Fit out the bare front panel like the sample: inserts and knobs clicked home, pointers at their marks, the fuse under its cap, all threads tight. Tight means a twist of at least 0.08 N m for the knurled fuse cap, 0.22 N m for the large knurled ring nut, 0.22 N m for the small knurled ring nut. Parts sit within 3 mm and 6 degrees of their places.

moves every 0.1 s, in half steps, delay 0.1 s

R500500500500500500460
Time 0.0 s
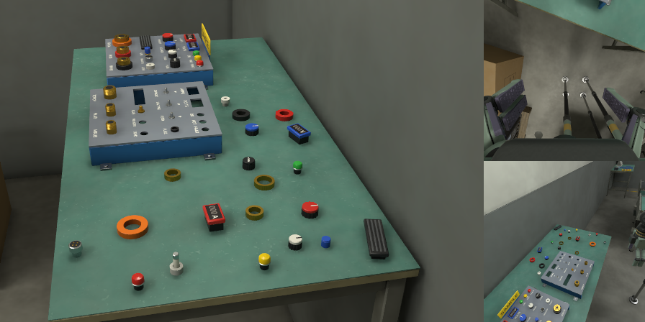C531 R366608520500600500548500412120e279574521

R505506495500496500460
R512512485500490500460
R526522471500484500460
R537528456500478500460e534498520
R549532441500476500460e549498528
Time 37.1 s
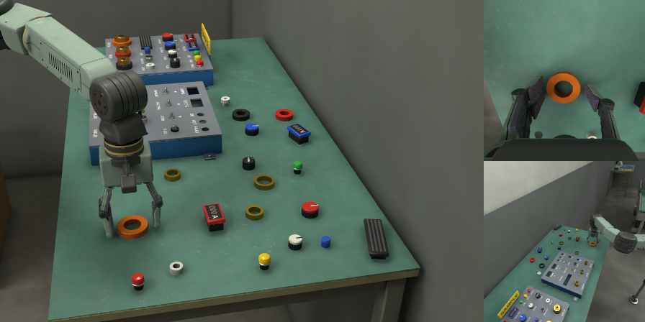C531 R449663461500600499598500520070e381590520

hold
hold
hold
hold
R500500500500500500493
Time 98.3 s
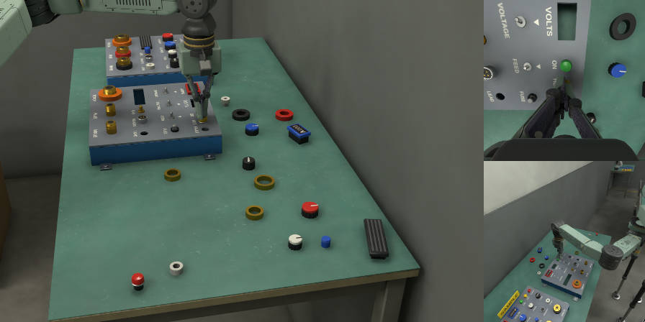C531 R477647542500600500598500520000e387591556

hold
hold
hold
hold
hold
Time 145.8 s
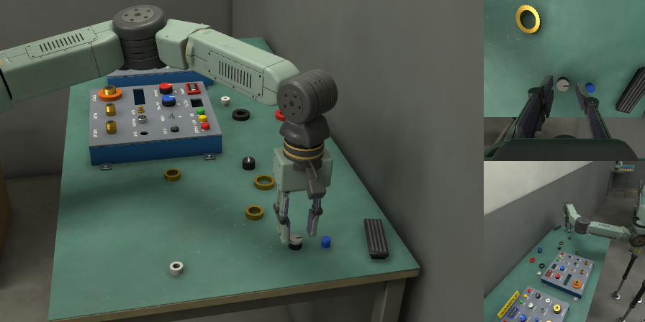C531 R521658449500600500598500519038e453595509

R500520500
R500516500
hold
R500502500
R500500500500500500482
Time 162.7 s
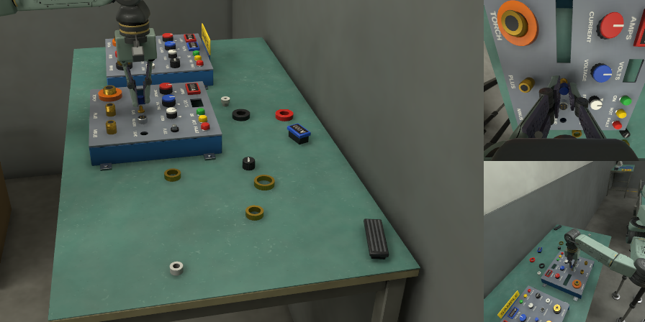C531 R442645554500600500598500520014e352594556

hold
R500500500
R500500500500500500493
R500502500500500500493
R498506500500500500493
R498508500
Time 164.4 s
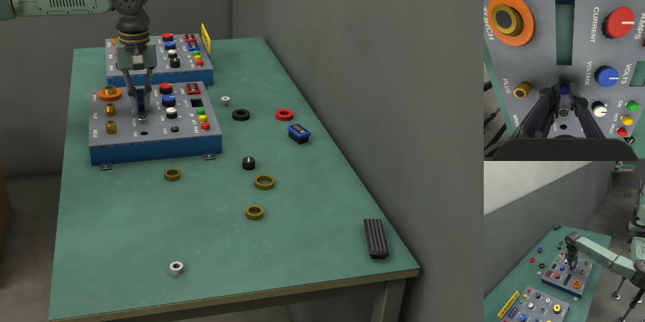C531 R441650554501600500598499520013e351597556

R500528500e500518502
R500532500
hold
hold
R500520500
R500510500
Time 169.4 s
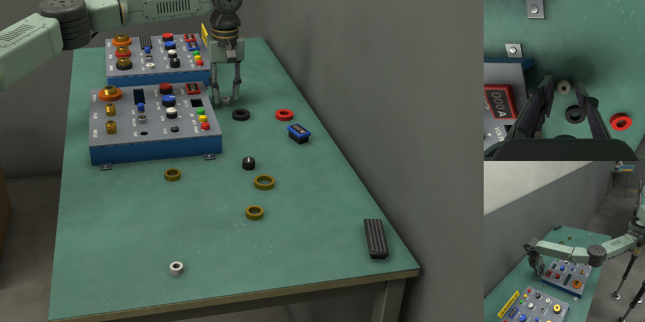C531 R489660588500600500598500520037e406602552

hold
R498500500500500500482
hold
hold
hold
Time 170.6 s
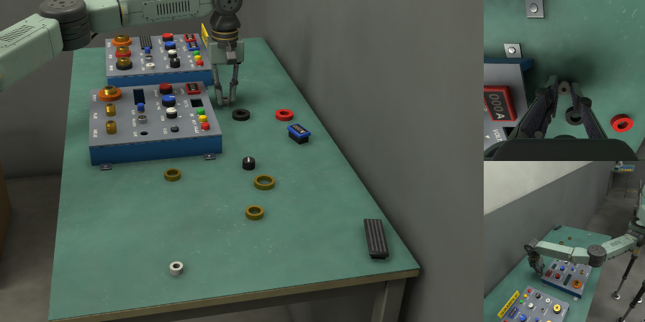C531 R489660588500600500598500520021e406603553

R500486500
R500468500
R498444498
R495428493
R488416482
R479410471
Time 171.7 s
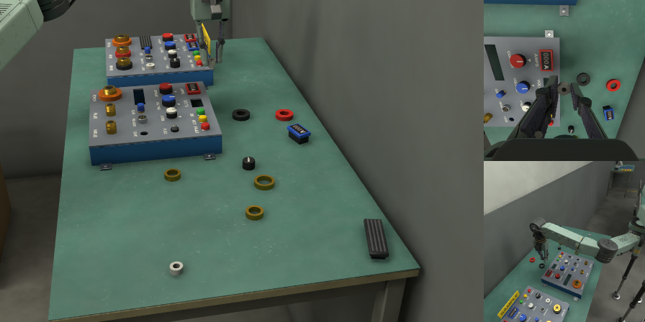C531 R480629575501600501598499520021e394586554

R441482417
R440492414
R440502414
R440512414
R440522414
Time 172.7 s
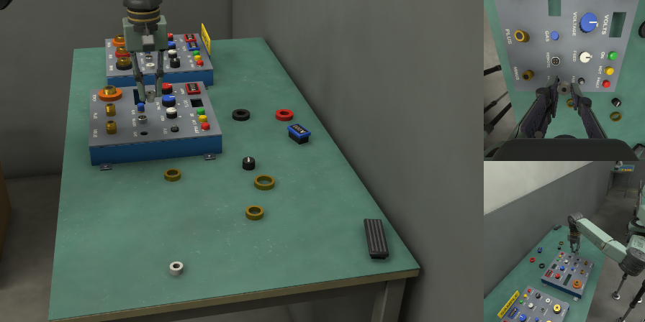C531 R449633533500600501598500520021e363585556

R493558489
R500540500
R502526500
hold
hold
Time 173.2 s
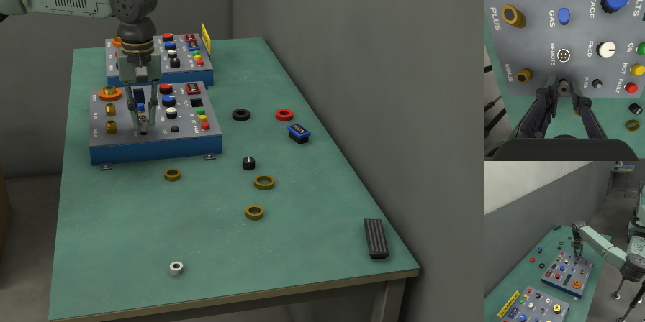C531 R447646529500600500598500520021e361592557

R500500500
hold
R500500500500500500490
R498504500
R496506502
R498510502
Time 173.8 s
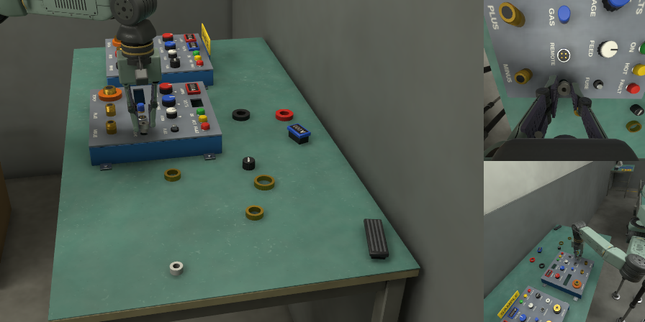C531 R446647529500600500598500520021e360592557

R500510500
R500514498
R500516500
R500514500
R500512500
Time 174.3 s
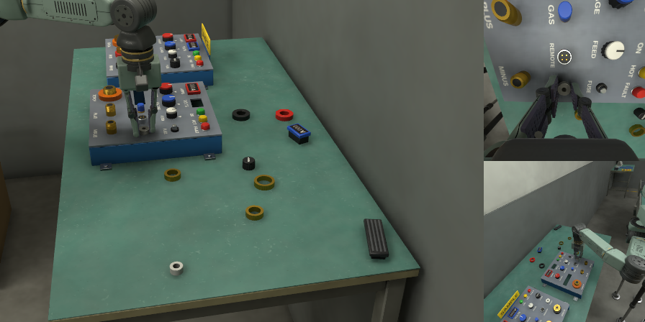C531 R446650529500600500598500520021e360593557

R500516500
R500520500
R500524500
R500528500
hold
R500526500
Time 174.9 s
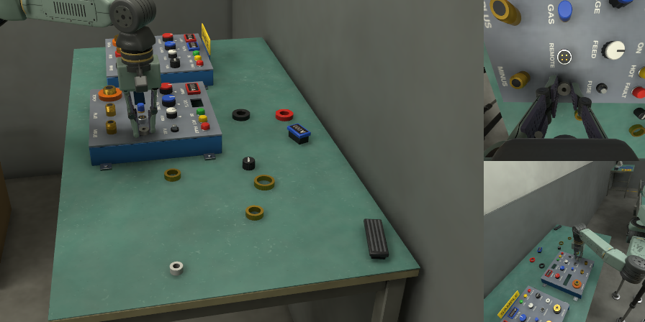C531 R446650529501600500598499520021e360594557

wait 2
R500518500
R500510500
R500502500
R500498500
R500496500
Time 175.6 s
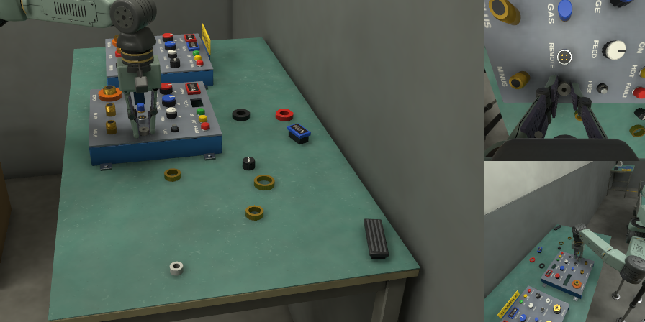C531 R446651529500600500598500520021e360594557

hold
hold
R500496500500500500511
hold
hold
hold
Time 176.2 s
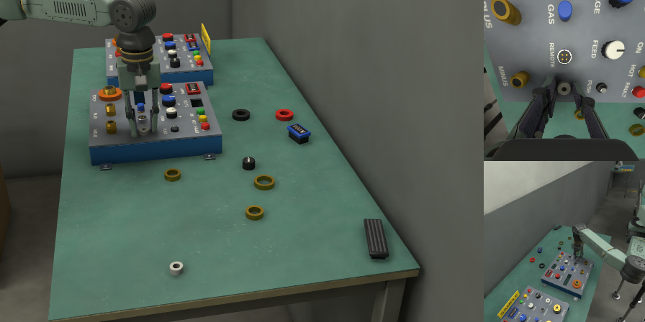C531 R446650529500600500598500520032e360593557

hold
hold
R500486500
R502470500500504500500
R508458499500518500500
R517454496500530500509
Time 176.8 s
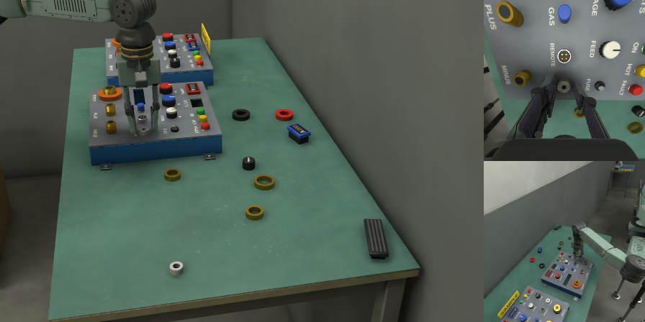C531 R446646529500600500599500517032e361591557

R533462492500536500500
R548476489500538500500
R556484486500538500500
R556488486500538500500
R556492486500538500500
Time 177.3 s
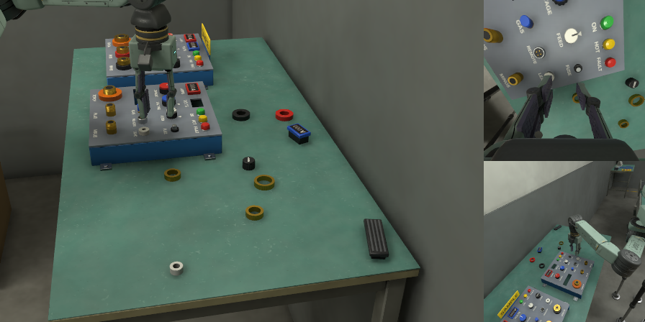C531 R456638527500600500599500486041e372589557

R558494487500538500500
R558498487500536500500
R558500485500538498500
R556502484500538498500
R556504486500538498500
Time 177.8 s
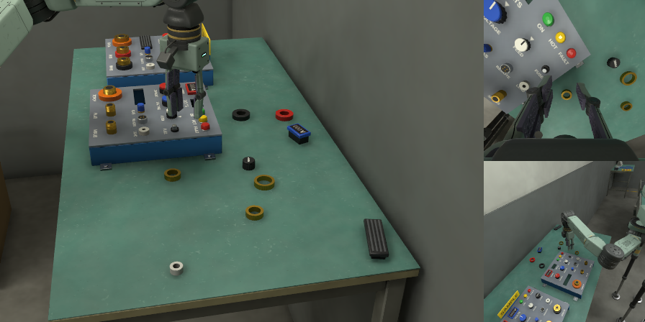C531 R471637523500600499588500453041e389590556

R558506487500538498500
R558510485500538498500
R556514486502536500500
R556516486502536500500
R554520486500538498500
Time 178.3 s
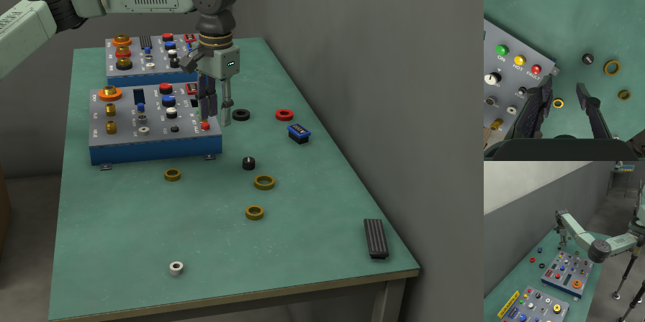C531 R487639519499600500566500425041e404593552

R552526488500538498500
R546534489500538498500
R539540491500538498500
R531548492500538498500
R521552494500536500500
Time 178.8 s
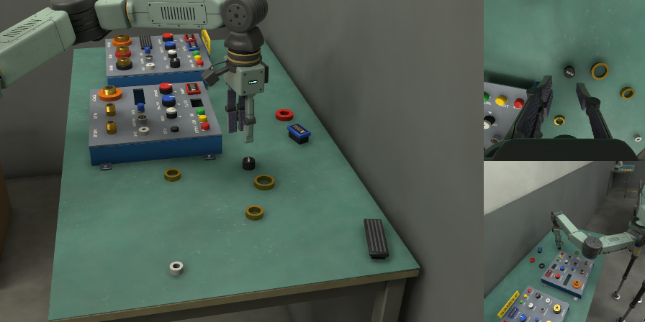C531 R500647516500600500536500407041e416597547

R510542497500530500500
R504530498500524498500
R500514500500514498500
hold
hold
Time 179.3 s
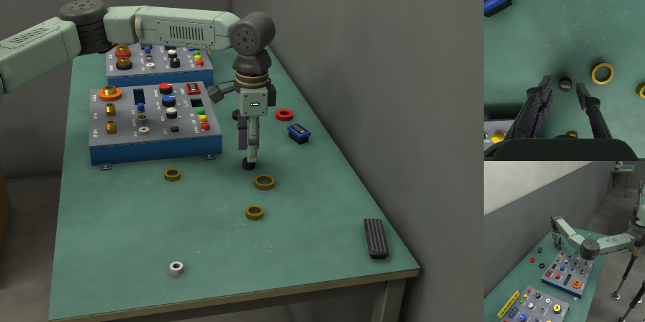C531 R503656515500600500512500401041e418602546

hold
R496508496
R495518493
R496524496
R498522498
R500518500
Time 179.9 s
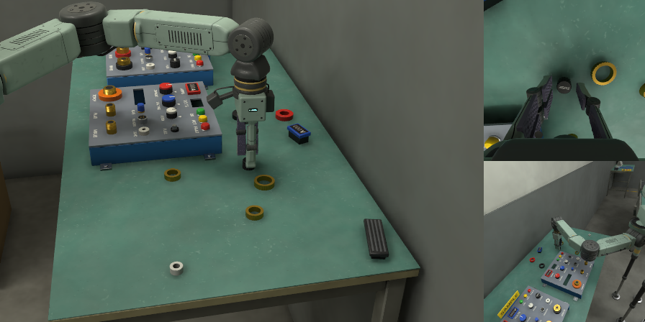C531 R502659514500600500511500401041e418604547

R500514500
R500510500
hold
hold
R500500500500500500482
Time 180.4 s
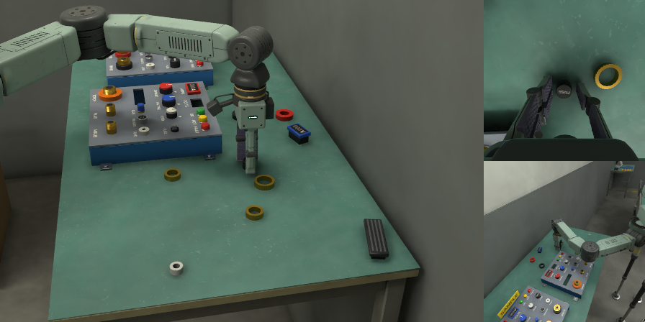C531 R502663514500600500511500401041e418606547

hold
hold
hold
hold
hold
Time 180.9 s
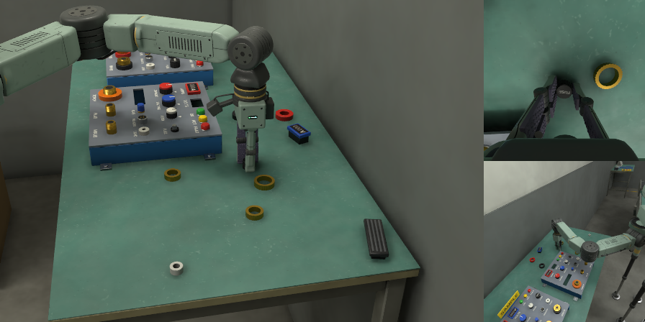C531 R502663514500600500511500401026e418606547

hold
R500500500500500500496
hold
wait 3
R500488500500490500500
R500478500500480500500
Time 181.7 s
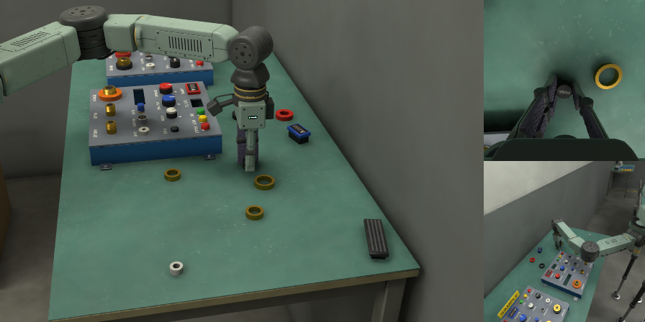C531 R502663514500600500512500401025e418606547

R500474500500472500500
R498476500500464500500
R498476502500462500500
R496476504500462500500
R496476504500462502500
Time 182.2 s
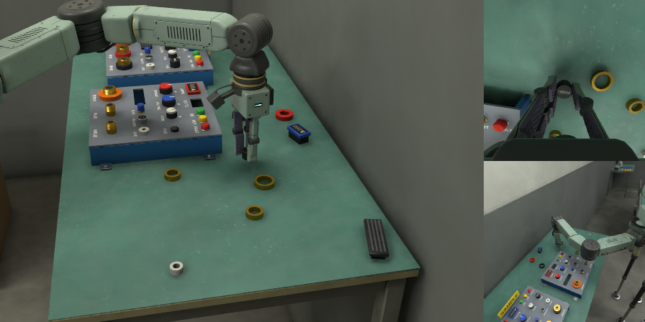C531 R502655514500600500544500410025e417601547

R494476501500462502500
R494476501500462500500e494496503
R492478503500462500500e489494505
R489478505500460500500
R489480507500462500500
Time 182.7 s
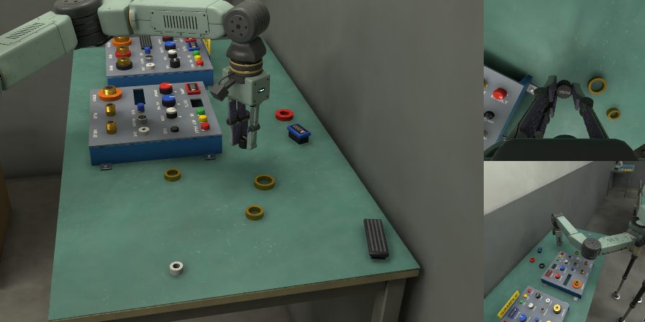C531 R499649515500600500573500432025e416598548

R489478507500462500500
R487480507500462500500
R485482506500462500500
R485482506500462502500
R483482508500462502500
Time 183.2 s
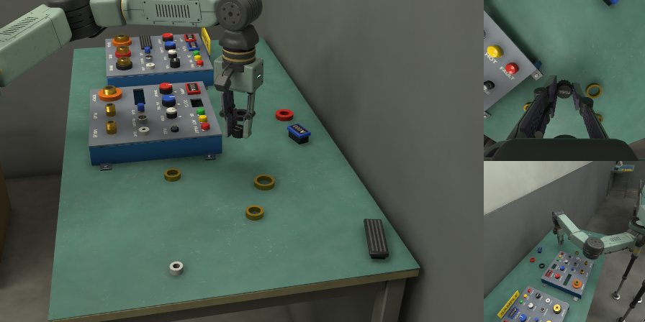C531 R496644517500600500591500459025e413595549

R483484508500462500500
R481486508500462500500
R481488508500462500500
R481488510500462500500
R481490510500462500500
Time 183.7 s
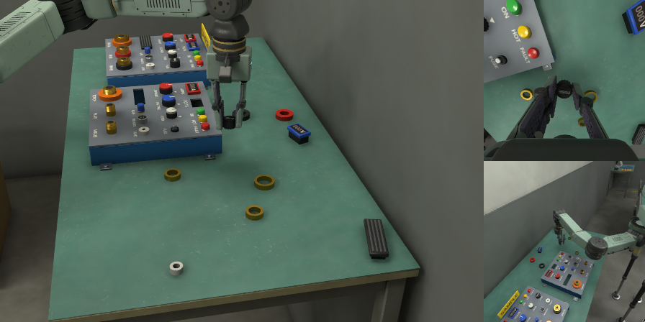C531 R491640519500600500600500494025e408592550

R479490510500462500500
R479492510500462502500
R479492510500462502500
R479494510500462500500
R479494510500460500500
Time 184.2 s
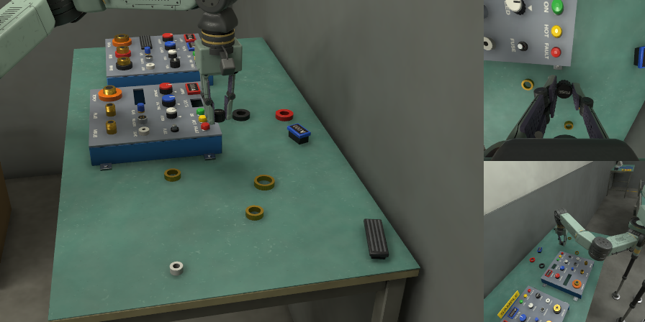C531 R486638521500600500596500529025e402589552

R479496510498462500500
R479496510500462500500
R477496511500462500500
R477498511500462500500
R479500510500462500500
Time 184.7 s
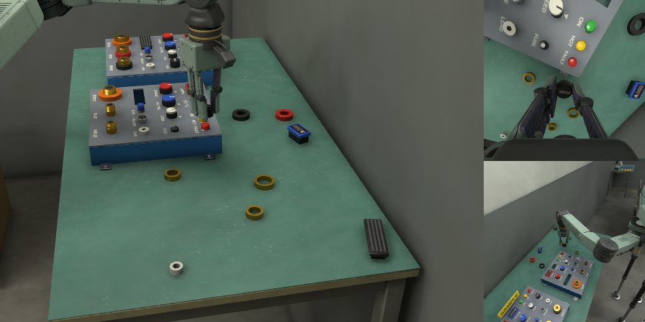C531 R480637524500600500579500561025e395586553

R478500512500462502500
R477500509500462502500
R477502511500462500500e475500505
R479502510500462500500
R479504510500462500500
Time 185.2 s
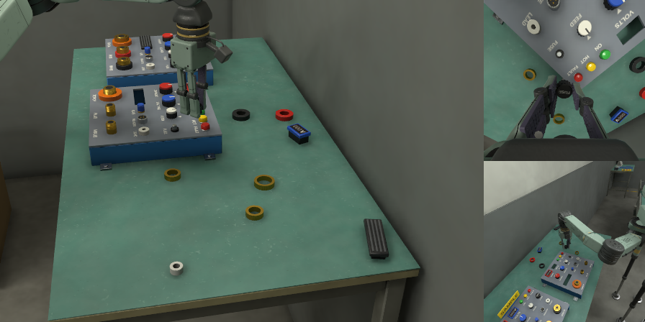C531 R473637527500600500549500587025e387584555

R479504510500462500500
R477504511500462500500
R477506509500462500500
R479508510500460500500
R479510510500460500500
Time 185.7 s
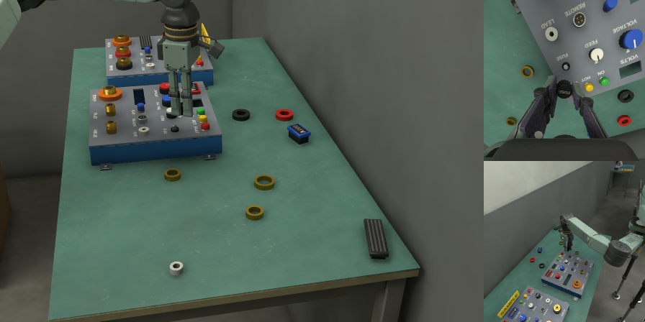C531 R468638530500600500519500598025e382583555

R481512510500462500500
R483514508500462500500
R485516506500462502500
R489520505500462502500
R496520504500468500500
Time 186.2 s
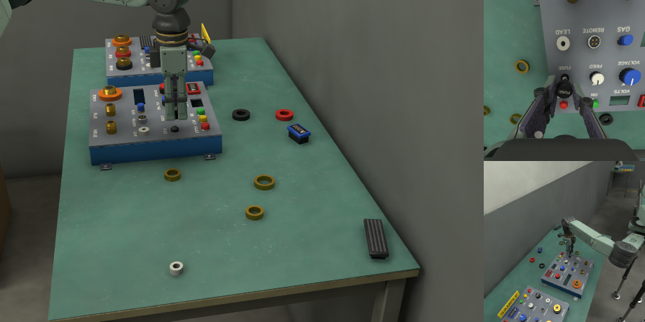C531 R463642532500600500483500599025e376581555

R500518502500476498500
R500510500500488500500
R500504498500496500500
hold
hold
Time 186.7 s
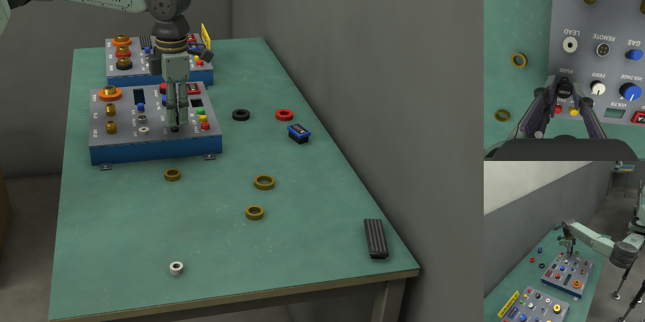C531 R463645532500600500468500595025e376581555

R496502500500500500492
R494506499
hold
hold
R500504500
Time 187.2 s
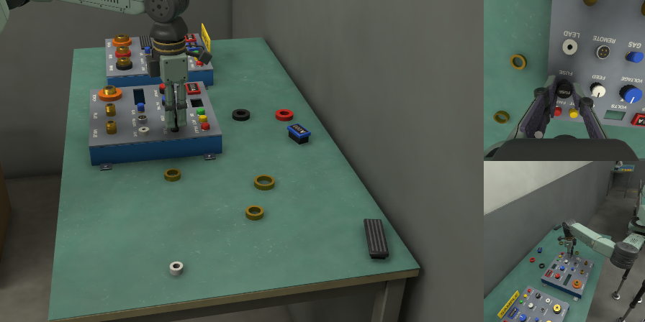C531 R462646532500600500468500595025e375582555

R500508500
R500514500
R500516500
R500514500
R500508500
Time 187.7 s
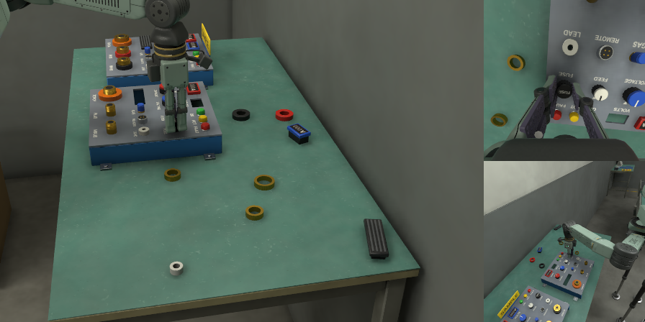C531 R462649532500600500468500595025e375583555

hold
R500502500
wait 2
R500502500500528500500
R500502500500560500500
R500502500500582500500
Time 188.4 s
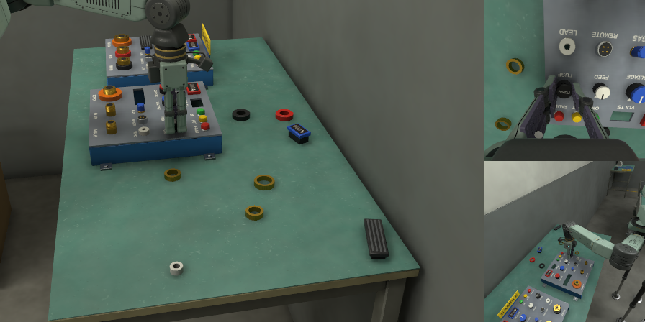C531 R462649532500600500482500598025e375583556

R500502500500594500500
R500502500500600500500
R500502500500602500500
R500502500500602500500
R500502500500600500500
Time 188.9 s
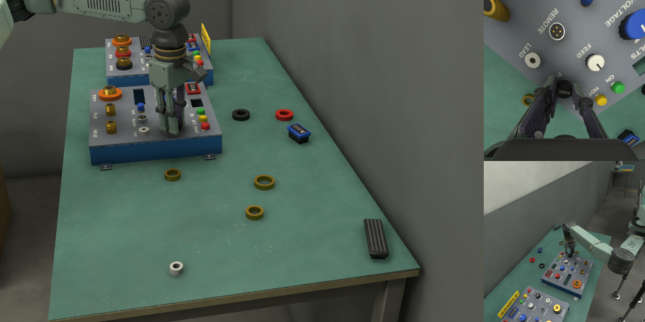C531 R462650532500600500570500571025e376590557

R500502500500600500500
R500502500500600500500
R500502500500602500500
R500502500500602500500
R500502500500602500500
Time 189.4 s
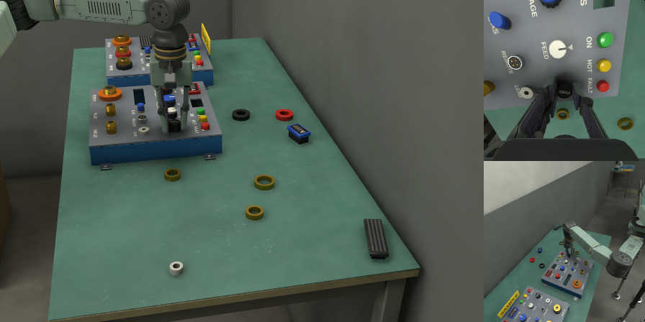C531 R462650532500600500599500486025e376596558

R500502500500600500500
R500502500500600500500
R500502500500600500500
R500502500500600500500
R500502500500598500500
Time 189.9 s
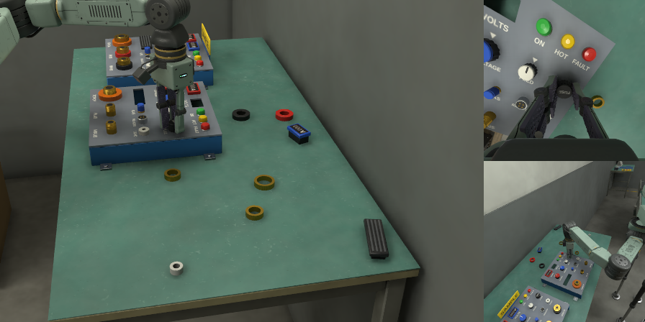C531 R462650532500600500549500413025e377600559

R500502500500588500500
R500502500500570500500
R500502500500540500500
Re500512502
hold
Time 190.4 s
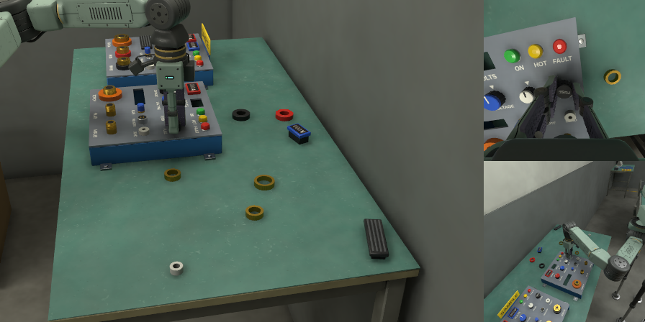C531 R462650532500600500499500400025e377602559

hold
R500502500500500500510
R500502502500500500509
hold
R500500500
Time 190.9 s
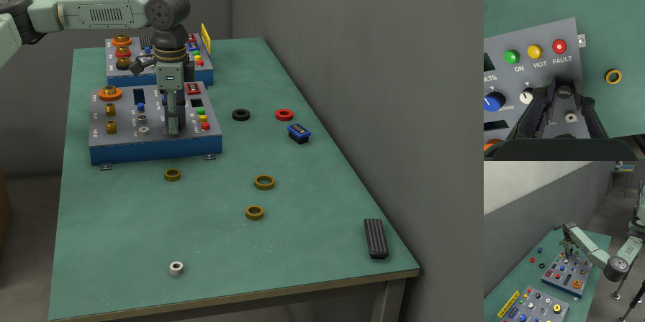C531 R462650532500600500499500400034e377603559

R500500498500494500500
R500500500500470500500
R500500500500442500500
R500500500500416500500
R500500500500404500500
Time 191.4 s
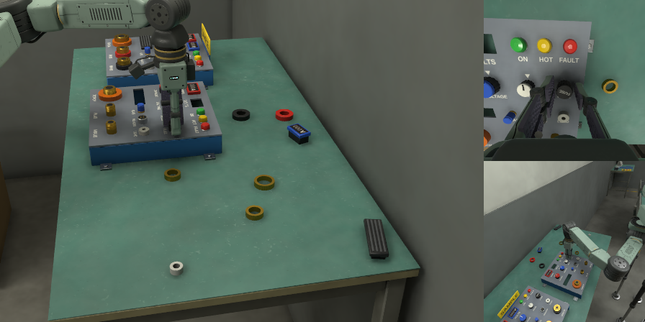C531 R462650532500600500528500404034e377602559

R500500500500396500500
R500498500500394500500
R500498500500394500500
R500500500500394500500
R500500500500394500500
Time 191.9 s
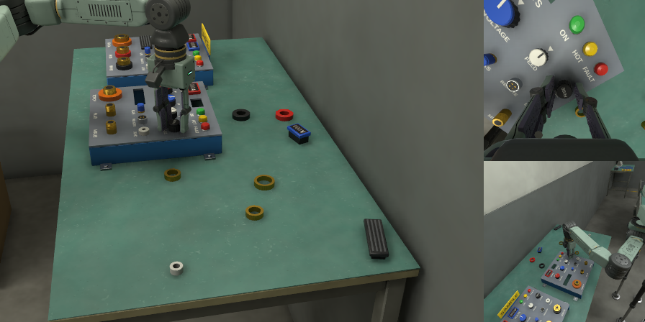C531 R462650532500600500597500477034e376597558

R500500500500392500500
R500500500500394500500
R500500502500396500500
R500500500500394500500
R500498500500396500500
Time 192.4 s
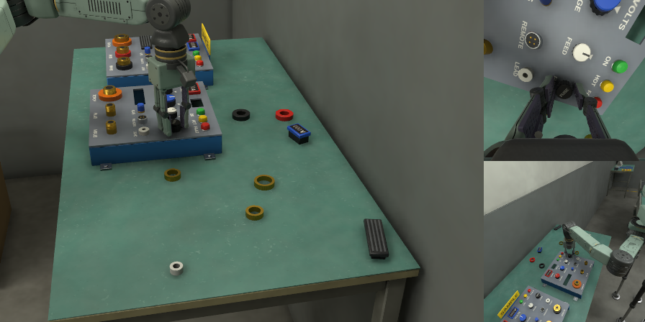C531 R462650532500600500580500561034e376592558

R500498500500394500500
R500500500500394500500
R500500500500394500500
R500500500500394500500
R500500500500396500500
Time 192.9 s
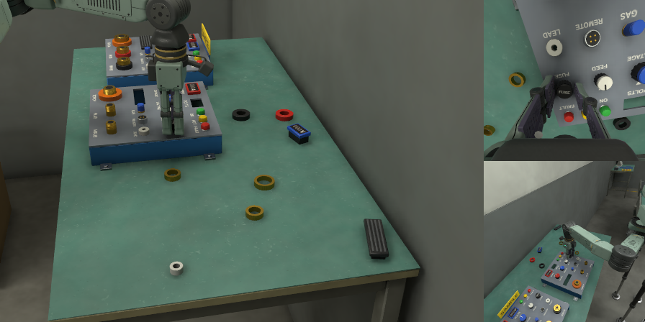C531 R462650532500600500494500600034e376586556

R500500500500396500500
R500500500500394500500
R500500500500392500500e497484494
R500498500500394500500e498510502
R500498500500394500500
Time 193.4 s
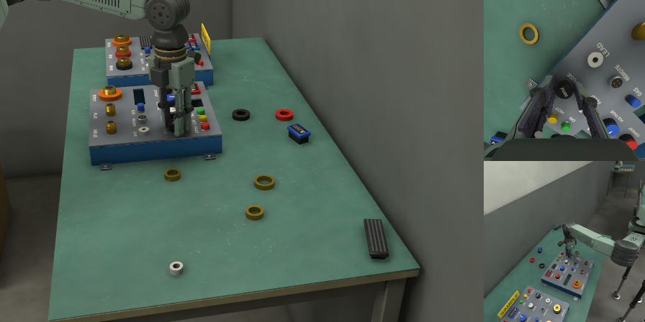C531 R462650532500600500410500543034e375580555

R500500500500394500500e500492498
R498500500500396500500e502508502
R500500500500396500500
R500500500500396500500
R500500500500408502500e503478492
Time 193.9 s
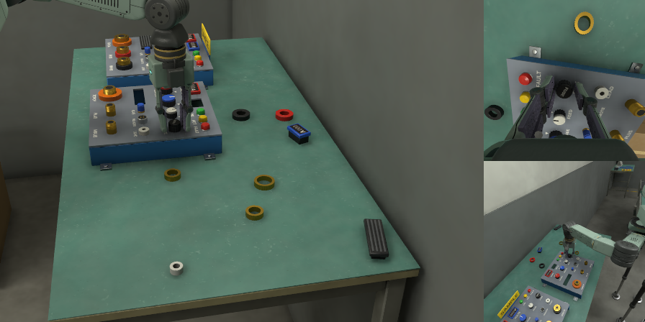C531 R462650532500600500409500458034e375580554

R500500500500430500500
R500500500500460500500
hold
hold
R500500500500502500486
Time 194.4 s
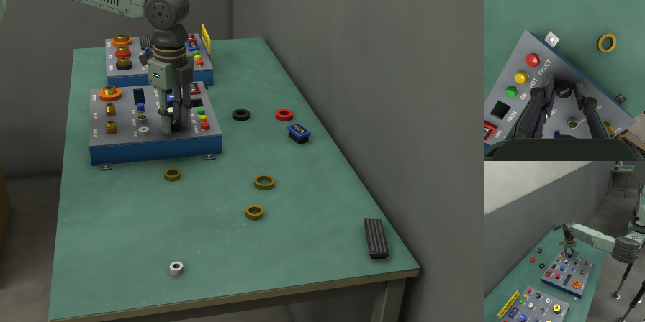C531 R462650532500600500436500424034e375575553

hold
hold
hold
hold
hold
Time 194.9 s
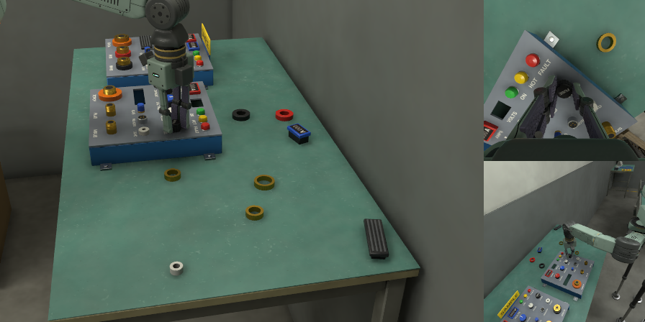C531 R462650532500600500435500424025e375575553

R500500500500504500492
R500500500500528500500
R500502500500558500500
R500502500500582500500
R500502500500598500500
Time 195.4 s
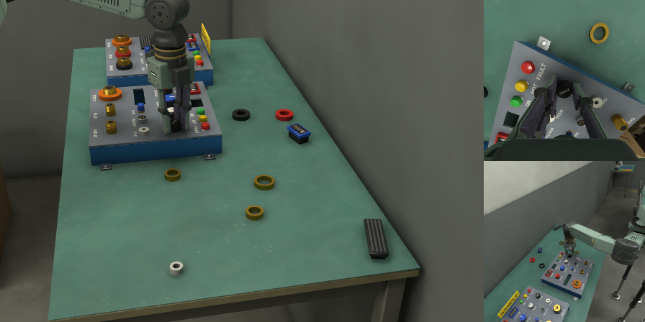C531 R462650532500600500416500446025e375577554

R500502500500606500500
R500502500500608500500
R500502500500606500500e501536510
R500500500500608500500
R500500500500604500500
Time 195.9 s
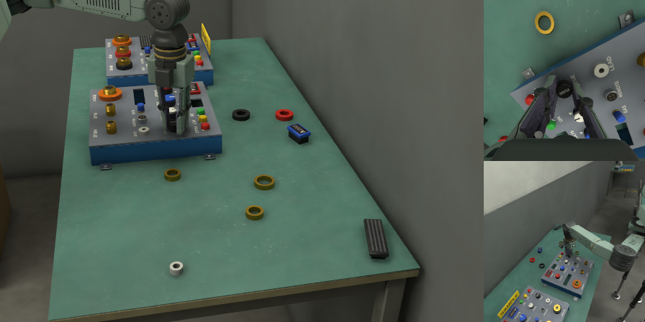C531 R462650532500600500412500548025e375587556

R500500500500604500500
R500500500500608500500
R500500500500610500500
R500500500500608500500
R500500500500604500500
